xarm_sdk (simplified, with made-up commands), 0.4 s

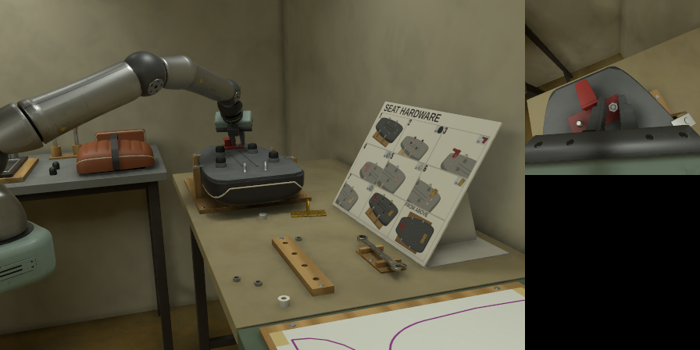R 853 124 122, 52 39 -76, 61 -80 1, 18. Base. Camera -273 -1050 418, 70 67 -25, 68 -73 -4
arm.set_servo_cartesian([853.4, 124.1, 121.8, 179.4, -40.9, 37.7])
arm.set_gripper_position(142)
base.move(0.0, 0.0, 0.0)

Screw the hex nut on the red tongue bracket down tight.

arm.set_servo_cartesian([852.6, 123.3, 120.9, 179.7, -41.0, 42.9])
arm.set_gripper_position(3)
base.move(0.0, -0.1, 0.0)
